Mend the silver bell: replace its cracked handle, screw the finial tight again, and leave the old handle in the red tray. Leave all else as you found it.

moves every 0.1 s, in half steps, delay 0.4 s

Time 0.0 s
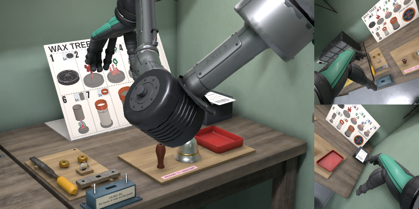C519 R580583612500600499433500575096t515488623i521606624m504606625r487607622l472604602e640577537 L478574529500600500566500425096t515512623i521394624m504394625r487393622l472396602e502563435

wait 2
Li501500500r500511501l500502501
Li502500500m501500500r500542494l502524507
Lm502500500r502564467l506554496
Lr503552448l507562468
Li501500500r502525456l504538454
Ll502512462
Lr500500495l500500484
Lr500499495l501500494
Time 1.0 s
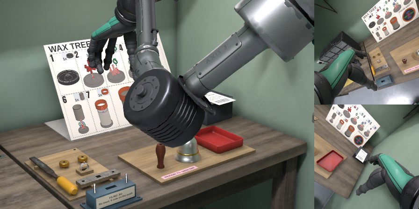C519 R580583612500600499434500575096t515488623i521606624m504606625r487607622l472604602e640577537 L478574529500600500566500425096t515512623i523395624m505394625r488449604l476436606e502563435

Ll500500498
Ri501500500r500489501l500498501
Ri502500500m501500500r500458494l502476507
Rm502500500r502436467l506446496
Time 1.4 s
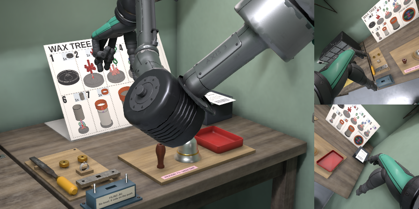C519 R580583612500600499434500575096t515488623i521606624m504606625r487607622l472604602e640577537 L478574529500600500566500425096t515512623i524395624m506394625r490461571l479461562e502563435

Rm502500500r503448447l507438468
Ri501500500r502475456l504462454
Rl502488462
Rl500500484
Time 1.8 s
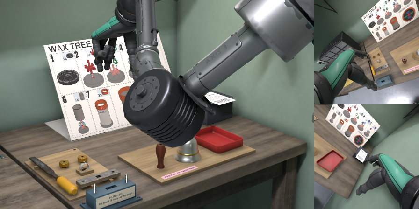C519 R580583612500600499434500575096t515488623i522605624m504606625r487591622l472598605e640577537 L478574529500600500566500425096t515512623i524395624m506394625r490460567l478461560e502563435

Ri500498501r500501495l501500494 Li500502501
R492506493498504506500t500506501i500491501m500494500 L508502507498510499500t500494501i500509501m500506500
R482516480494510515500t500511501i500486501m500488500 L520506522496524500500t500489501i500514501m500512500
R463530463488518527500t500511501i500488500m500488500 L538512542493544502500t500489501i500512500m500512500
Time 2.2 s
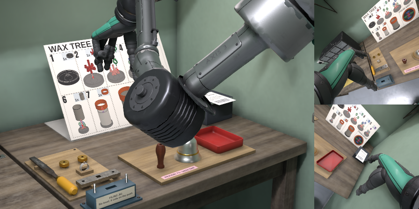C519 R580583612500600499434500575096t515488623i524605624m506606625r490539571l478539563e640577537 L478574529500600500566500425096t515512623i524395624m506394625r490460566l478461560e502563435

R447544448484526539500t500513500i500490499m500488500e492532429 L556516561490566503500t500487500i500510499m500512500
R434556437479532545500t500512500i500496500m500488500e514530422 L569520573487580501500t500487500i500511500m500512500
R432560430477534549500t500506500i500495500m500495500e535524423 L573522578487586501500t500487500i500512500m500512500
R430562429477534551500t500504500m500495500e539518423 L575522579487588501500t500487500i500513500m500512500
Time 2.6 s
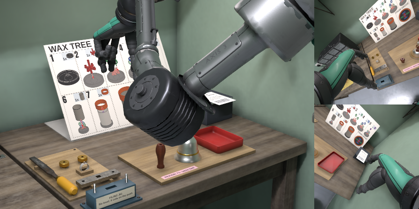C519 R577585609493600497437498578085t515496624i524594626m506598625r490540567l479539559e639580532 L480575532500600498558498418085t515504624i524406626m506402625r490460566l478461560e501562438

R430562429478534554500t500505500i500496500m500499500e536514421 L575524579487588501500t500489500i500512500m500512500
R430562429479534552500t501515499i500492500m500494499r500500497l500501498e528508425 L575522579487588501500t500490500i500505500m500512500
R432560430479534550500t500504500i500497500m500497500r500500499l500501500e518506428 L575522579487588501500t500493500i500504500m500505500
R441552440482528542500t500497500i500502500m501500500l500500501e506502443 L569520573489580502500t500498500i500502500m500504500
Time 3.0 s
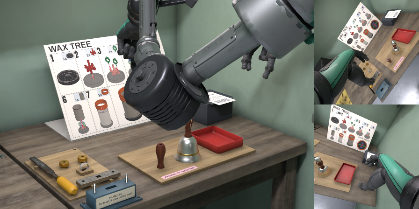C519 R563596596461591488457494590064t515507624i523586625m506587625r490540566l479539559e643585517 L493579546495599490507490401056t515489624i524420625m506417625r490460566l478461560e502558452

R455540455486520533500i500504500m500502500r500500501e500502460 L558518562491568501500t500501500i500501500m500501500
R471526474491512518500m500502500e498500482 L542512543494546500500t501493498i500505499m500506498r500500498l501500499
R481520489497506508500t500498500 L526506527497524501500t500498500i500501500m500501500r500500499l501500500
R489512496e500500506 L510502512500510500500t500492499i500504499m500503499l500500499
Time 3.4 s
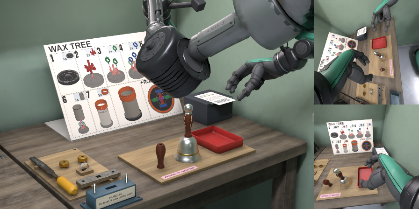C519 R548607582430571489481497598050t516516624i523580625m506582625r490540565l479540558e647586503 L508584562487598486450481416035t515478624i524429625m506428625r490460566l478461560e509549472

R494506498e504500508 L503502503t501487497i499506498m500506498r500500497l500499498
Re504500506 L498500499500500500500t500502500i500498500m500498500r500500501l500500501
Lr500500501
Lt499509502
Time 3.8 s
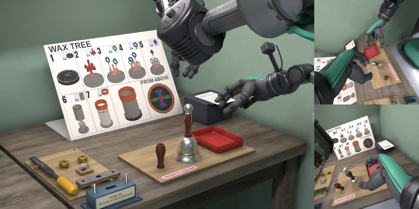C519 R543612578422562491489500599059t515510624i523584625m506584625r490540566l479539560e646586501 L515586570482597486429478433027t516474623i524432625m506432624r490460565l479461559e514543481

hold
hold
L501500498
R501500498 L501500496 B502501499
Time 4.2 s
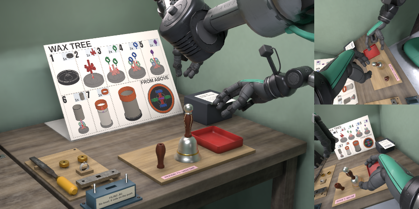C519 R542613578422562491489500599060t515510624i523584625m506584625r490540566l479539560e647586502 L515586570482597486428477434028t515474624i524431625m506431625r490460566l479461560e515542482

R504500495500498500500 L503500492500498500500 B504502497
R505500493 L503500491 B506503495
R503500491500496500500 L504500489500498500500 B507504494
R505500487 L507500486500496500500 B508505493
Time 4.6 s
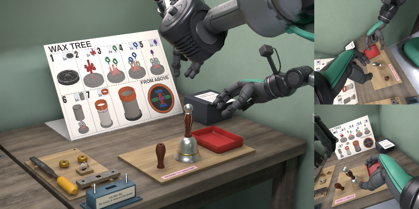C519 R542613578422562491489500599060t515510624i523584625m506584625r490540566l479539560e647586502 L515587570482597486428478434031t515476624i524430625m506430625r490460566l479461560e515542482

R507500486500496500500 L509500482 B510505491
R508500484500496500500 L510500478501496498500 B511506490
R509500482500496500500 L510500478500496500500 B513507489
R509500482500496500500 L510500478500494500500 B514507488
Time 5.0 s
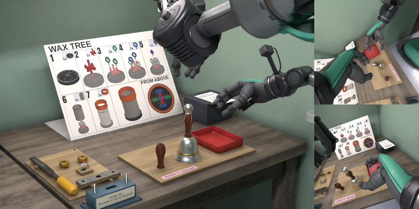C519 R542613578422562491488500599060t515510624i523584625m506584625r490540566l479539560e647586502 L515586570482597486428477434031t515476624i524430625m506430625r490460566l479461560e511545482

R510500480500494500500 L509500476 B515507487
R511500481500494500500 L510502474498494499500 B515508487
R511500481498494499500 L514500473498494499500 B515508487
R510498478500494500500 L514498473500494500500 B515508487
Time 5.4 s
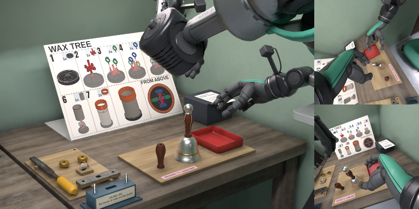C519 R542613578422562491489500599060t515510624i523584625m506584625r490540566l479539560e646585501 L516586570482597487428478434031t515476624i524430625m506430625r490460566l479461560e504549482

R511500476500494500500 L514500473501496498500 B515508487
R512500479500494500500 L513500475500496500500 B515508487
R510500480 L512500474500494500500 B515508487
R509498482499496502500 L511500476500494500500 B514507488
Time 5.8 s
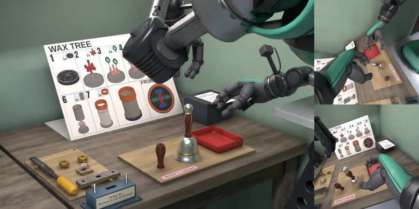C519 R542613578422562491488500599060t515510624i523584625m506584625r490540566l479539560e646584501 L515586570482597486429478434031t515476624i524430625m506430625r490460566l479461560e497553483

R509500482499496502500 L510500478 B513507489
R511500483500494500500 L510498480498496499500 B512506490
R509498486 L511498483 B511506491
R507498488500496500500 L508500484500496500500 B509505492
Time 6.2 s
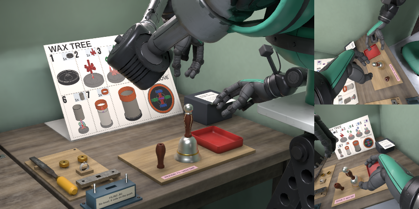C519 R542613578422562491489500599060t515510624i523584625m506584625r490540566l479539560e645583500 L515587571482597487429478434031t515476624i524430625m506430625r490460566l479461560e490556485

R506500489 L507500488 B507504493
R505500491500498500500 L504500489 B506503495
R505500493 L505500491500498500500 B504502497
B502501498
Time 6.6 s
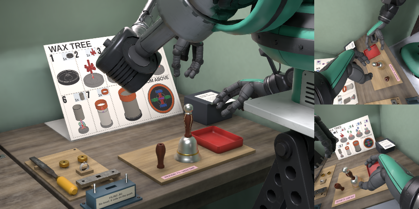C519 R542613578422561491489500599060t515510624i523584625m506584625r490540566l479539560e645581500 L515587571482597486428478434031t515476624i524430625m506430625r490460566l479461560e485558487

hold
L501498498
hold
R500498500
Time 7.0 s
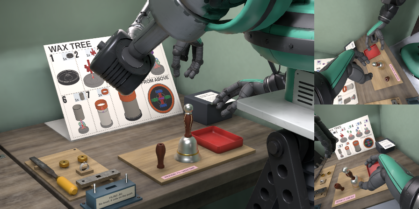C519 R542613578422562491489500599060t515510624i523584625m506584625r490540566l479539560e644581500 L515587571482598486429478434031t515476624i524430625m506430625r490460566l479461560e483559488

hold
hold
hold
hold
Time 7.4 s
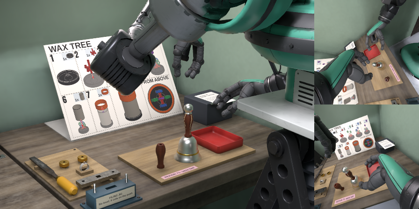C519 R542613578422561491489500599060t515510624i523584625m506584625r490540566l479539560e644581500 L515587571482597486428478434031t515476624i524430625m506430625r490460566l479461560e483559488

R489516494500506500500 L510508508497512501500
R477536487500514500500e456512462 L517522517496524500500
R460562481500522500500e431514449 L520542520496528500500
R450572479500524500500e413512442 L516554519497522501500
R449560481500516500500e418508457 L511546510
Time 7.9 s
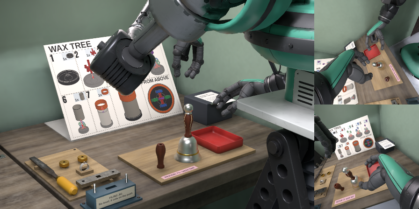C519 R542614578422562492490500600060t515510624i523584625m506584625r490540566l479539560e643581499 L516587571482597486427477436031t515476624i524430625m506430625r490460566l479461560e483559488

R459540489e443506481 L503532503500504500500
R477520498e471504498 L500516500
R489510500e485502501 L502508501
R497502501e494500500
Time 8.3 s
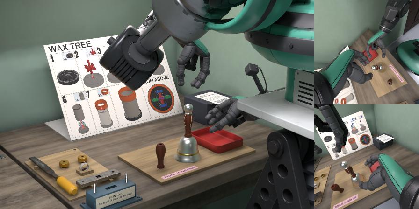C519 R534625575421561502503500600060t515510624i523584625m506584625r490540566l479539560e633583491 L519595575479597487418475448031t515476624i524430625m506430625r490460566l479461560e487558492

Re497500501 L502502501
hold
hold
hold
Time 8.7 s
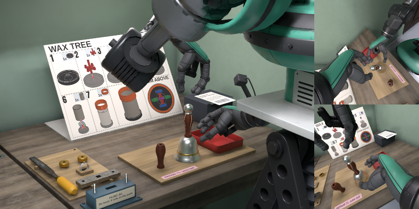C519 R529629575421562503504500600060t515510624i523584625m506584625r490540566l479539560e624584489 L519598575479597487418476448031t515476624i524430625m506430625r490460566l479461560e488559492

R487510501e492502510 L501500498500516500500
R473522503e483506517 L501500498500538500500
R461532502e473506522 L501502498500568500500
R461534502t500503500i500497500m500497500e467506520 L499506497498592499500
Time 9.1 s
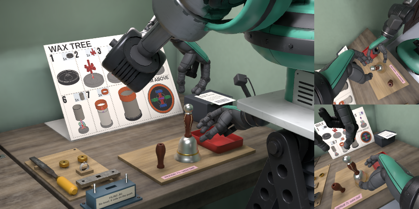C519 R529629575421562503504500600060t515510624i523584625m506584625r490540566l479539560e624584489 L519599575479597487418476448031t515476624i524430625m506430625r490460566l479461560e488559492

R465526502t500509500i500492500m500492500e473504516 L500506496498610499500
R478516501t500512500i500488500m500488500e481502510 L500508496497618501500
R489508500t500505500i500498500m500498500e492502505 L500508496499620502500e523450547
Rt501518497i499493499m500493498r500501498l500500498e497500501 L497508497500620500500e525450543
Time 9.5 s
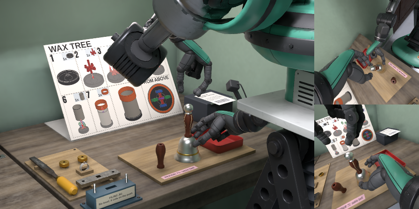C519 R523635575421561503504500600059t515510624i523584625m506584625r490540566l479539560e620585493 L519599575476597497404476486031t515476624i524430625m506430625r490460566l479461560e489555497

Rt503535490i499486497m500485495r500500497l501500497 L495510496498620499500e520448537
Rt504545482i498478494m499478492 L494510498498620499500e517440536
R502500501m499478492r500500497l501501497 L492512499497616501500e512436532
Rt504546481i497475493m499474491r500500497 L494512500497606501500e509454521
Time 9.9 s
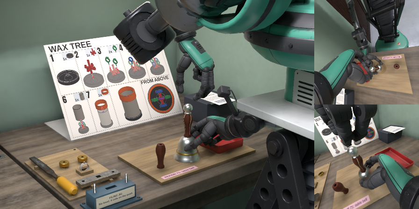C519 R520637575421561503504500600044t516517624i523576625m506578625r490540566l479539559e617586494 L519601575480597516424475560031t515476624i524430625m506430625r490460566l479461560e494546506

Rt504544482i498476493l500500498 L496510500497584501500
Rt503540485i498478495m500476493r500500497l500500498 L500506500498560499500
Rt502535488i499483496m500481495l500500498 L500504500498532499500
Rt501529492i498486497m499485496r500501497l500501498 L498504499500512500500
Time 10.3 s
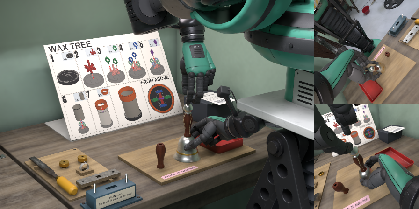C519 R520637575421562503504500600040t516521624i523575625m506577625r490540562l479540556e617585494 L519603575495597524481475595031t515476624i524430625m506430625r490460566l479461560e496537511

Rt500523494i499489498m499487497l500501498
Rt499519496i499491499m499489498r500501498l500501498 L500502500
Rt499516497i499492499m500491498r500501499
Rt499517496m500489497r500501499l500501499
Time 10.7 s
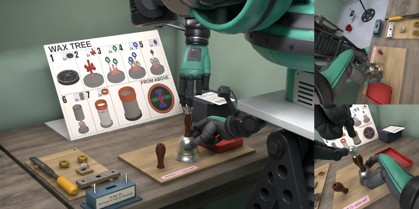C519 R520637575421562503504500600041t516520624i524574625m507577625r490540559l479540553e617586494 L519605575504597524517476596031t515476624i524430625m506430625r490460566l479461560e497534512

Rt500521495i499490498m500487497r500501499
Rt501528493i499487497m500484496r499502499 L500508500t500498500
R500504500t501532490i498484496m499482495 L501522503t501491499i500503500m500503500r500500499l500499498
R500506500t501534489i498484496m499481494e504500508 L502530505t500495500m500504500r500499500l500500499
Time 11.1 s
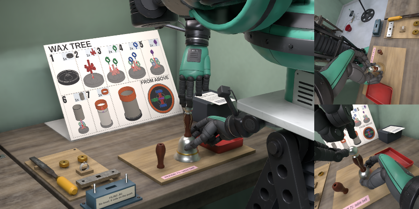C519 R520637575421562503504500600042t516519624i524574626m506577625r490541557l478542551e617586494 L519605575504597524517476596031t515476624i524430625m506430625r490460566l479461560e497534512

R500508500e505500508 L500526504t500496500i500509500m500509500r500499500
Re505500508 L499518502t499498501i500509501m500504501r500500501l501500501
R500510500t501533490m500482495e505502508 L500510500t500502500i500504500m500504500
R500512500t501531491i498486497m500483495e504502508 L500506500500498500500t501491498i499502499m500503499r500500499
R500514500t500529492m499484496e499502504 L501504503500494500500t503474490i498509496m500511495r500500497l500500498
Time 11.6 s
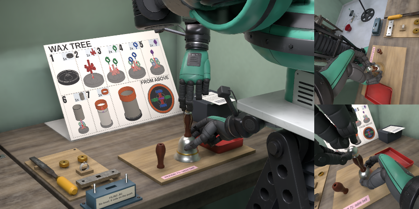C519 R520637575421561503504500600041t516519624i524574625m506577625r490543556l478542551e618586495 L520609575504597524516476596023t516470624i524433625m506433625r490460566l478461559e500536513

Rt499527493i498488497m499485496e496500500 L501502503500488500500t504466485i498513494m500513493
R500514500t499526493m499486496 L500500500500482500500t504464483i498516494m499515493r500500497l501500497
Rt499525493 L501500498501472498500t505461480i497519492m499517491r500500497l501499497
L501500498501464498500t506458477i496521491m499519490r500500497
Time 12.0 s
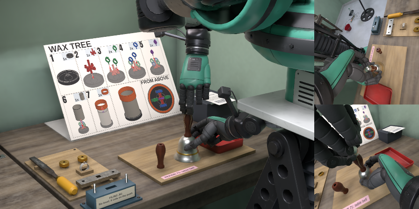C519 R520637575421561504504500600041t517519624i524574625m507576625r490543556l478542551e619586496 L519611575503597524516476596018t515471624i524438625m506438625r490460566l479461560e501537513

Rt499530491i498487497m499485496 L501500498498454499500t506459477i496520491r500500497l500500498
Rt500536488i498484496m499482495 L503500499498446499500t506460479i497519492m499518491r500500497l500500498
Rt500539487i498482496m499481494 L503500499500440500500t505462480m499517491l500500498
Rm499480494 L503500499501438498500t504464482i498518493m499516492r500499497l500499498
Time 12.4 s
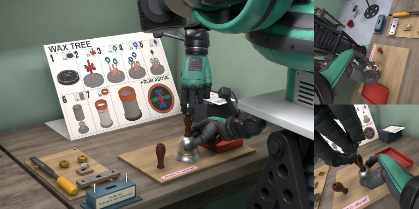C519 R520637575421561503504499600041t517518624i524573625m507576625r490543556l478542551e619586496 L520611576500597525501475597015t515468624i524438625m506438624r490460562l479460556e501538512

Rm499481494 L503500499501438498500t504466484i498516494m499515493l500499498e478504490
Rt500536488i497484496m499482495 L503500499500438500500t504467484i497515494m499514493
Rt499533490i498486497m499483496 L503500499500452500500t504468486i497514495m499513494r500499499l500499499
Rt499531491i498487497m499484496 L503502499501474498500t504470486l500499499
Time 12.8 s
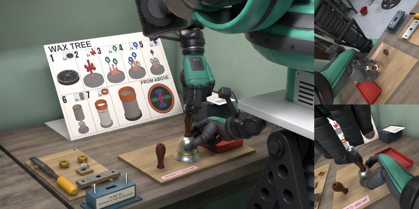C519 R520637575421561503504499600041t517519624i524573625m507576625r490543556l478542551e619586496 L520611576491597523466475591015t515468624i524438625m507438624r490460559l479460553e500539511

Rt498530492m499485496 Lt504470487i498514495r499499499
Rt498529492i498488497 L501500498498498499500r499499499
Rt498528493m499486497 Lt504468486
Ri498489498
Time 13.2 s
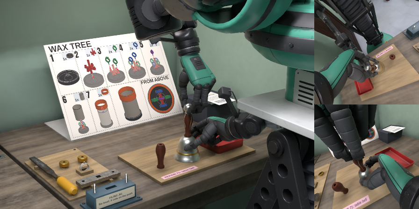C519 R520637575421561503504499600041t517519624i525573625m507576625r490543556l478542551e619586496 L519611576484597519436475573015t515468624i524438625m506438624r490459557l478459552e496540510

L502502501500492500500t504469487r500499500
L502502501501450498500t504472488i498512495m499511495
Rt498530491i498487497m499485496 L504502501501404498500t504473489i498511496
Rt498532491i498486497m499484496 L504502501501376498500t504474490m500509496e438524456
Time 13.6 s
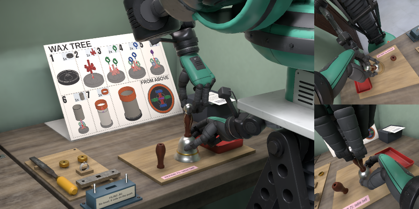C519 R520637575421561503504500600041t517518624i525573625m507576625r490543556l478542551e619586496 L519611576483597518435475572015t515469624i524438625m506438624r490458556l478458551e496540510

L503502503501370498500t504475490i498510496
Rt499534489i498484496m499482495 L503502503503368499500i498510497
L503502503503368499500t504476491
Ri497485496 L503502503503372499500e455512454
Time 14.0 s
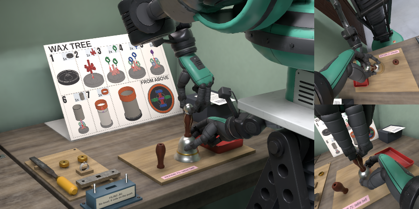C519 R520637575421561503504499600041t517519624i525573625m507576625r490543556l478542551e619586496 L519611576477597510411475539015t515469624i524438624m505439624r490457556l478458551e489543505

Rt499533490m499483495 L500502504503374497500
L500502504503374497500
Rt498531491i498486497m499484496 L501502503503374499500
L499502502503372499500
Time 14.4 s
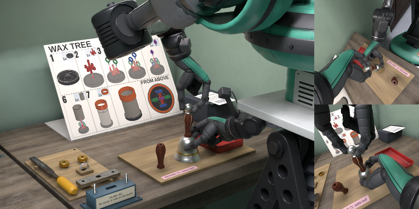C519 R520637575421561503504500600041t517519624i525573625m507576625r490543556l478542551e619586496 L519611576476597491410475465016t515469623i524438625m506438624r490457556l478458551e481546497

Rt498530491i498487497 L499502502503370499500
Rt498530492 L499502502503370499500e529524509
Rt498529492m499485496 L499500502502370501500t506478492
L498500499502368501500
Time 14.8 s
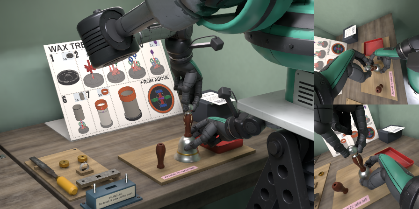C519 R520637575421561504504499600041t517519624i524573625m507576625r490543556l478542551e619586496 L519611575494597476478476406016t514468623i524438625m506437624r490457556l478458551e477550490

L498500499502368501500e561522531
L500500500500368500500
L500500500500368500500
L501498498500368500500e574508536
